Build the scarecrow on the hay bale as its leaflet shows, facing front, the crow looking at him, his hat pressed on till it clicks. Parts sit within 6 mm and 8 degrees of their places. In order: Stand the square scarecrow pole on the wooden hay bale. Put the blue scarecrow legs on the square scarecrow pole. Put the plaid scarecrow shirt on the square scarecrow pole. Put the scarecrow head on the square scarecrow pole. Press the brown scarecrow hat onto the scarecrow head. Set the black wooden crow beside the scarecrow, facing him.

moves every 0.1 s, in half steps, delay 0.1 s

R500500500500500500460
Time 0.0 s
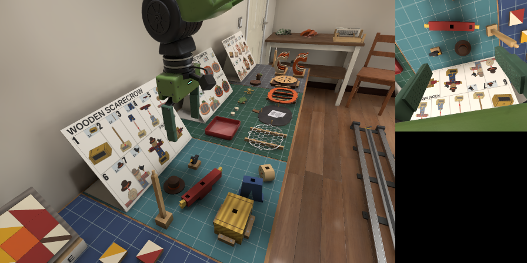C534 R491575364500600500454500411104e583473307

R496498493500500500460
R486496483500500500460
R468494464500500500460
R451496441500500500466
R441512429
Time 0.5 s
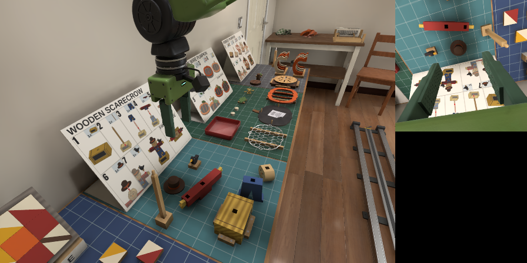C534 R485574357500600500454500411050e580473303

R438536426
R445568439
R461588454500498500500
R478600473
R488600486
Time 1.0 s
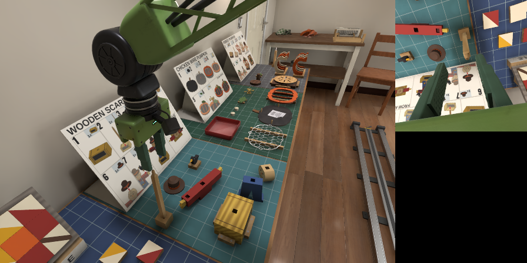C534 R473593342500600500455500411044e568482298

R494580494
R499552499
R501526499
hold
R500502500
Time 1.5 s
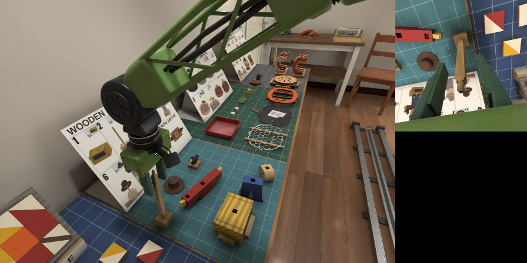C534 R472606342500600500455500411044e564487299

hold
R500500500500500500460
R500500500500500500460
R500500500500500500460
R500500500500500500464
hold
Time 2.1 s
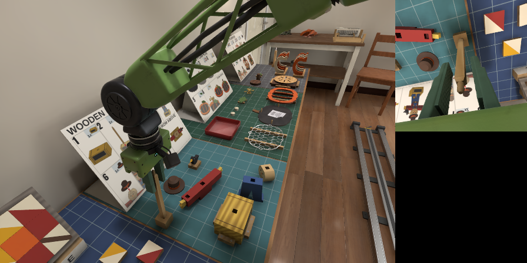C534 R472606342500600500455500411016e564487299

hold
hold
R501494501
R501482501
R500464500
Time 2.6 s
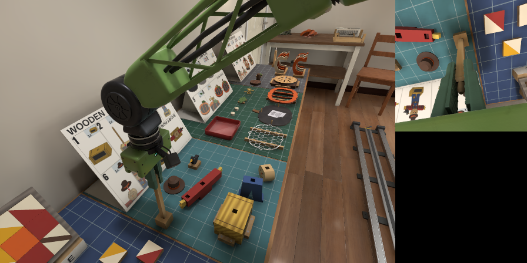C534 R472605342500600500455500411011e565486299

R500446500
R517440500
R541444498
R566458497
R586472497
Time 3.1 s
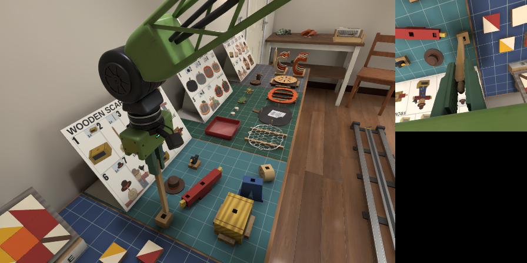C534 R476592341500600500455500411012e571479297

R598486497
R599492495
R599498495
R600502497
R595502497
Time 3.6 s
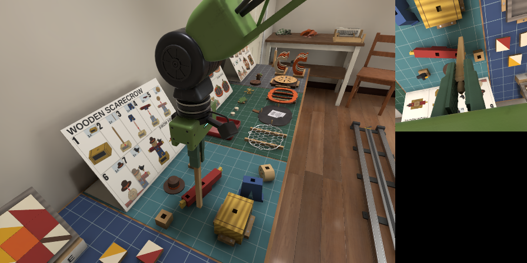C534 R504589341500600500455500411011e591461295

R583502497
R565502496
R544502498
R523502500
hold
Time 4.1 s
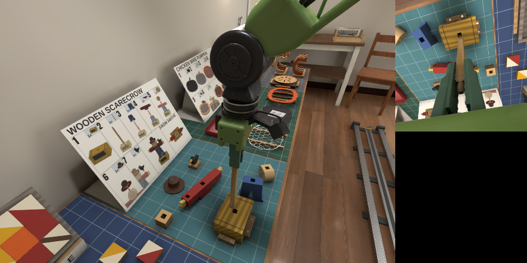C534 R522589340500600500455500411011e600454294

hold
hold
R500502500
R500510500
R500518500500502500500
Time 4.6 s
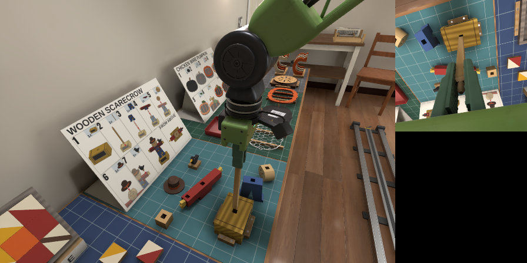C534 R522590340500600500455500411011e600455294

R500522500
R500522500
R500528500
R500536500
R500534500
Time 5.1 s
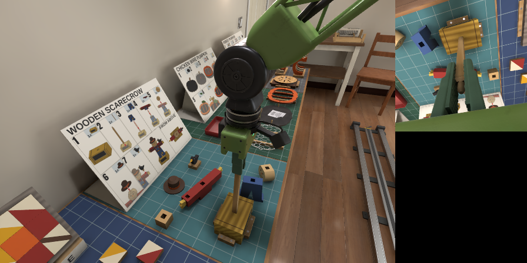C534 R522595340500600500454500411011e597457295

R500524500
R500512500
hold
hold
R500500500500500500531
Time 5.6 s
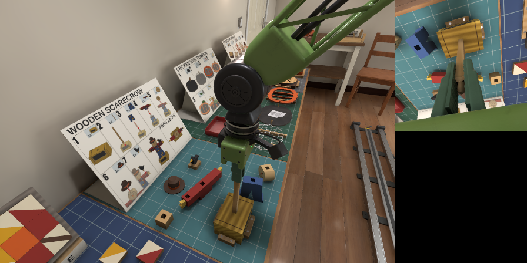C534 R522601340500600500454500411011e595459297

hold
hold
hold
hold
hold
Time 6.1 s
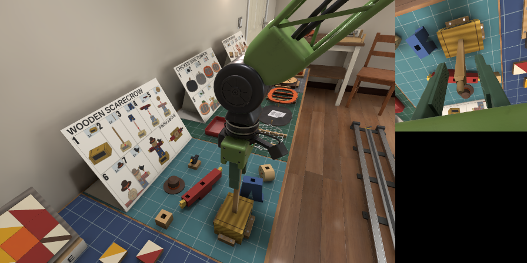C534 R522601340500600500454500411042e595459297

R500498500
R500486500
R500470500499498499500
R504442504497496494500
R509422511494494492500
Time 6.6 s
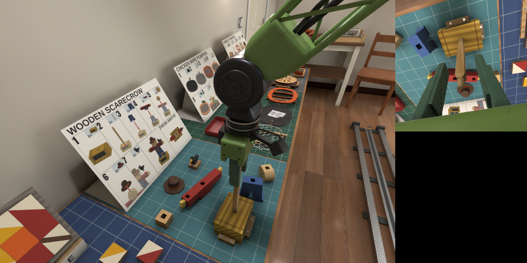C534 R522596340501600500455500411042e597457296

R516424527494494492500
R525446543496492490500
R532488562497492489500
R538526573497492489500
R535566567494492489500
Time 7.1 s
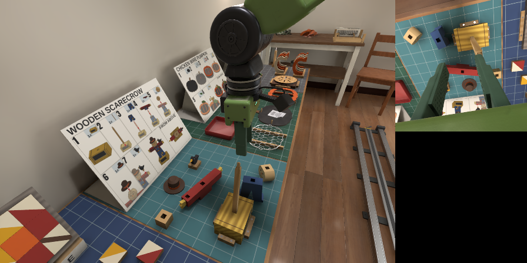C534 R528583351510599496461500408042e601457302

R528590552494490489500
R520604534496490487500
R515608522497490486500
R510604513498492487500
R506592506498492490500
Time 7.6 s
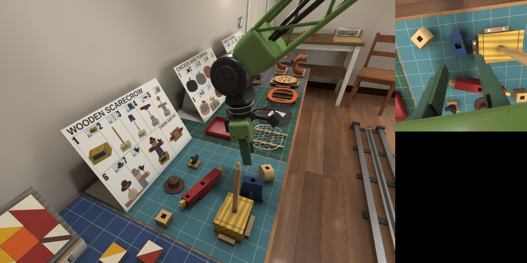C534 R534609362522597493469500405042e589473316

R504566501498494493500
R503542500499496496500
R501518499
R500506500
hold
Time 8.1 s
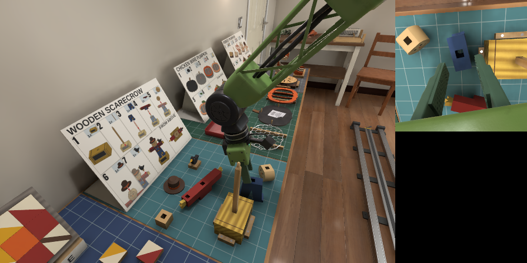C534 R535622362526596492473500404042e584479319

hold
R500508500
R500518500
R500532500
R500540500
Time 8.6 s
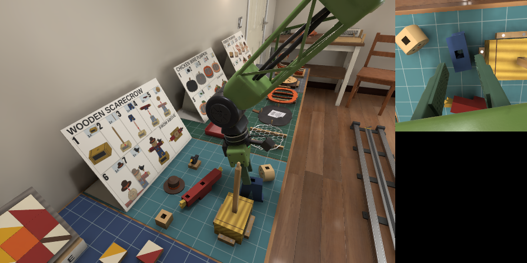C534 R535624363526596492473500404042e583481320

R500536500
R500524500
R500510500
hold
hold
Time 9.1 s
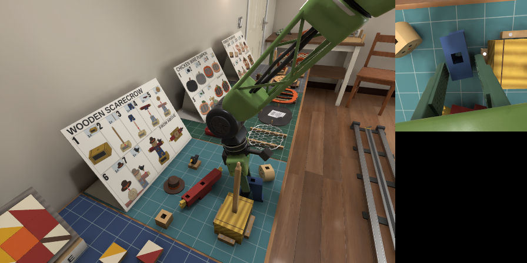C534 R535631363526596492473500404042e581484321

hold
R500500500500500500460
R500500500500500500460
R500500500500500500460
hold
hold
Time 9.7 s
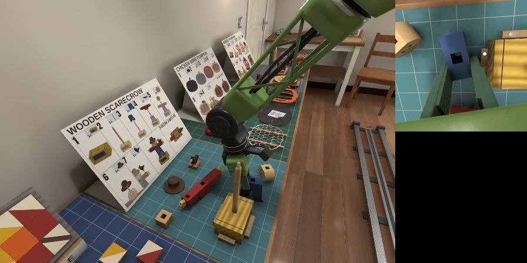C534 R535631363526596492473500404028e581484321

hold
R500494500500504500500
R499482499500508500500
R500460497500520500500
R499436496500538500500
